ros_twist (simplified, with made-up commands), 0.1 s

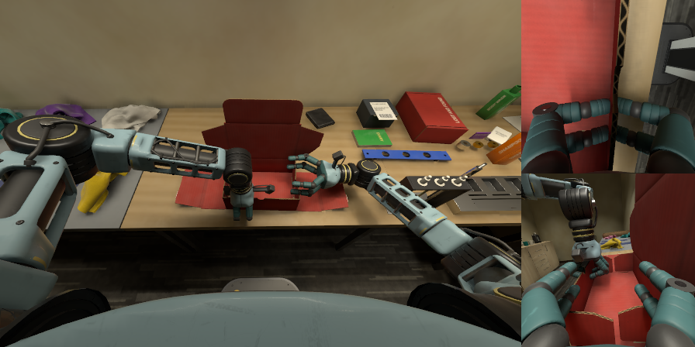R 434 -106 109, 0 100 0, 99 0 -10, 83, tips 19 -50 131, 19 49 131, -19 47 132, -19 -50 131. L 372 47 17, 0 -1 -100, -100 1 0, 0, tips 19 10 105, 19 -3 101, -19 -4 101, -19 9 103. Base. Head -1 56. Camera 119 -1 587, 56 -1 -83, -1 -100 0

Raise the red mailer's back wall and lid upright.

right_twist: {linear: {x: -0.011, y: 0.000, z: -0.021}, angular: {x: -0.01, y: -0.11, z: -0.08}}
right_gripper: {position: 0.083}
right_thumb: {thumb_x: 0.000, thumb_y: 0.000, thumb_z: 0.000}
right_index: {index_x: 0.000, index_y: 0.000, index_z: 0.000}
right_middle: {middle_x: 0.000, middle_y: 0.000, middle_z: 0.000}
right_ring: {ring_x: 0.000, ring_y: 0.000, ring_z: 0.000}
left_twist: {linear: {x: 0.000, y: -0.010, z: 0.000}, angular: {x: 0.00, y: -0.09, z: 0.00}}
left_gripper: {position: 0.000}
left_thumb: {thumb_x: 0.000, thumb_y: 0.000, thumb_z: 0.000}
left_index: {index_x: 0.000, index_y: 0.000, index_z: 0.000}
left_middle: {middle_x: 0.000, middle_y: 0.000, middle_z: 0.000}
left_ring: {ring_x: 0.000, ring_y: 0.000, ring_z: 0.000}
cmd_vel: {linear: {x: 0.000, y: 0.000}, angular: {z: 0.00}}
head: {pan: 0.00, tilt: 0.00}
